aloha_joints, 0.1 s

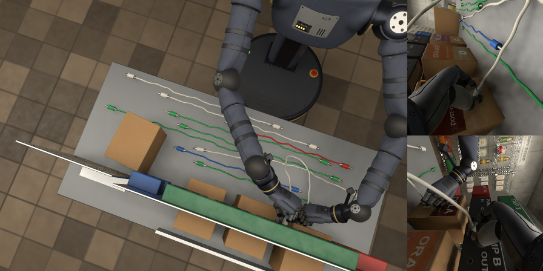R joints 69 -1 -48 52 74 -41 -80, 740 125 243, 72 27 -64, -13 96 25, 4, tips 19 33 124, 16 59 124, 7 45 62, -10 43 56, -22 42 51. L joints 62 32 -61 46 109 -54 -118, 727 232 53, 61 -7 -79, 11 99 0, 3, tips 19 -34 124, 17 -59 125, 7 -45 63, -10 -43 56, -22 -42 51. Torso joints 608. Base. Camera 736 -137 1345, -15 -7 -99, -34 94 -2
[1.081, 0.551, -1.059, 0.798, 1.906, -0.934, -2.055, 0.03, 0.019, -0.034, 0.124, 0.017, -0.059, 0.125, 0.007, -0.045, 0.063, -0.010, -0.043, 0.056, -0.022, -0.042, 0.051, 1.196, -0.018, -0.840, 0.908, 1.284, -0.724, -1.388, 0.04, 0.019, 0.033, 0.124, 0.016, 0.059, 0.124, 0.007, 0.045, 0.062, -0.010, 0.043, 0.056, -0.022, 0.042, 0.051, 0.608, 0.000, 0.000, 0.000]

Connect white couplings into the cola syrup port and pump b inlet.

[1.097, 0.504, -1.056, 0.718, 1.905, -0.926, -2.073, 0.00, 0.018, -0.064, 0.110, 0.021, -0.031, 0.110, 0.007, -0.045, 0.062, -0.011, -0.042, 0.056, -0.021, -0.041, 0.051, 1.236, -0.041, -0.886, 0.814, 1.345, -0.673, -1.414, 0.00, 0.019, 0.063, 0.110, 0.022, 0.032, 0.110, 0.007, 0.044, 0.063, -0.010, 0.043, 0.056, -0.021, 0.041, 0.051, 0.608, 0.000, 0.000, 0.000]
